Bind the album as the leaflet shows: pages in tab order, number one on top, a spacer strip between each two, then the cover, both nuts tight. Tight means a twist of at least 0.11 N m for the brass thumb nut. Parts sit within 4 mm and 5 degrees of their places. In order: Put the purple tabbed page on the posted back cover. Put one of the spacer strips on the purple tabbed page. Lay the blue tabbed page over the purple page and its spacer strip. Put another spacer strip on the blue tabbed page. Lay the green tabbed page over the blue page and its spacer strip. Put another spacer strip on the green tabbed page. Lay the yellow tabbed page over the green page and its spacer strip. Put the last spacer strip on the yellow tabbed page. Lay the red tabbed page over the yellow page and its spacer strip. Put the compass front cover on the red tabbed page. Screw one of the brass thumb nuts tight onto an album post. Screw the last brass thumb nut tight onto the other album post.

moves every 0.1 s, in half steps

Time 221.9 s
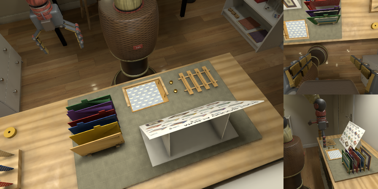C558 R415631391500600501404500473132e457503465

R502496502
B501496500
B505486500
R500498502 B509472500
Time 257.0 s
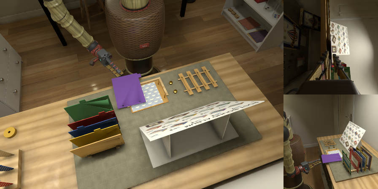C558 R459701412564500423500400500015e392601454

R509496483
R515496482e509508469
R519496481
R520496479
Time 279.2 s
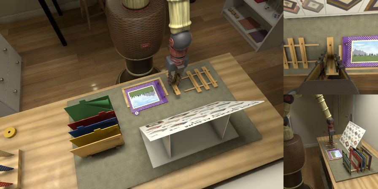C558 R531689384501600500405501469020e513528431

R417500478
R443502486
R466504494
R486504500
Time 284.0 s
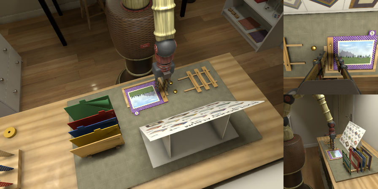C558 R519692381500600499406500467030e507531426

R498418500495482491500
R495422503494474487500
R493426503492468485500
R496428501492466485500
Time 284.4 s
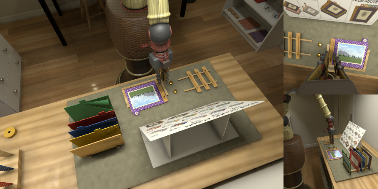C558 R518677381510599495413506451013e501520437

R496428501492466485500
R498430502494466487500
R495428503492464487500
R496428501492464485500
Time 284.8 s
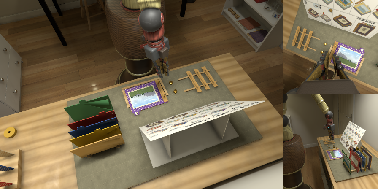C558 R518663381521598493428511431013e495513447

R495428503493464483500
R498430502492466485500
R497434504492468487500
R497440504494470487500
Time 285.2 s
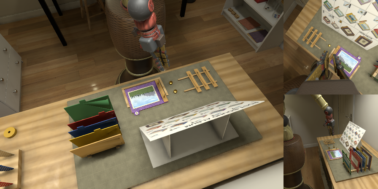C558 R518649382532594494447513416014e490508455

R497456504496478489500
R498474502499488494500
R500490500500494498500
R500496500500498500500
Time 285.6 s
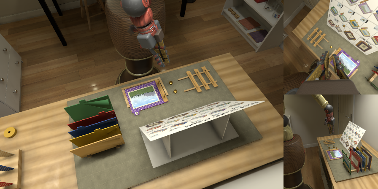C558 R518645382537593497456514412014e489507458

hold
hold
hold
hold
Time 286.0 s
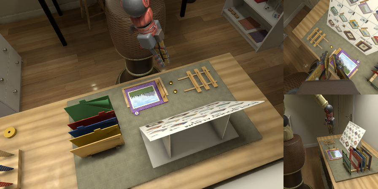C558 R518645382537593496455514412014e489507458

B501497500
B503488500
B507475500
B510461500
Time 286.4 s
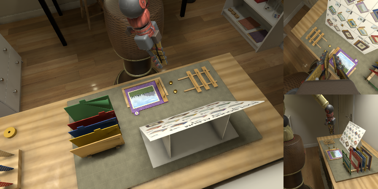C558 R513645379536593496455514412014e485507455

B513450500
B515441500
B517436500
B518434500
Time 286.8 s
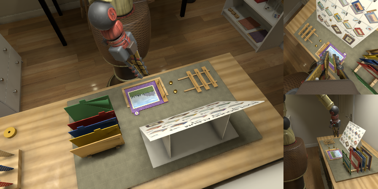C558 R491645366537593496455514412014e465507444

B517435500
B516440500
B514447500
B511458500
